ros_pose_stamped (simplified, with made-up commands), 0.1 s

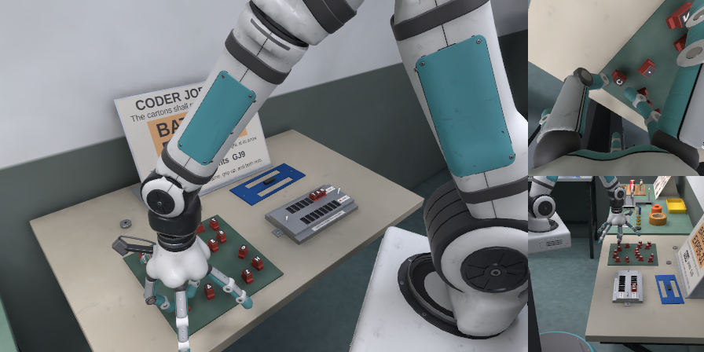R 462 86 45, 0 0 -100, -57 -82 0, 92, tips 0 -22 146, 112 -36 129, 13 18 149, -69 95 129, -112 -36 129. Camera 174 427 604, 33 -77 -55, -90 -43 6
pose: {position: {x: 0.4621, y: 0.0862, z: 0.0451}, orientation: {x: -0.955, y: 0.297, z: -0.002, w: 0.000}}
gripper: {position: 0.0920}
thumb: {thumb_x: 0.0000, thumb_y: -0.0224, thumb_z: 0.1464}
index: {index_x: 0.1117, index_y: -0.0362, index_z: 0.1294}
middle: {middle_x: 0.0131, middle_y: 0.0179, middle_z: 0.1485}
ring: {ring_x: -0.0687, ring_y: 0.0952, ring_z: 0.1295}
little: {little_x: -0.1117, little_y: -0.0362, little_z: 0.1295}

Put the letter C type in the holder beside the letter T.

pose: {position: {x: 0.4620, y: 0.0843, z: 0.0442}, orientation: {x: -0.956, y: 0.293, z: -0.002, w: 0.000}}
gripper: {position: 0.0918}
thumb: {thumb_x: 0.0000, thumb_y: -0.0219, thumb_z: 0.1461}
index: {index_x: 0.1119, index_y: -0.0363, index_z: 0.1292}
middle: {middle_x: 0.0128, middle_y: 0.0175, middle_z: 0.1485}
ring: {ring_x: -0.0688, ring_y: 0.0954, ring_z: 0.1293}
little: {little_x: -0.1120, little_y: -0.0363, little_z: 0.1292}
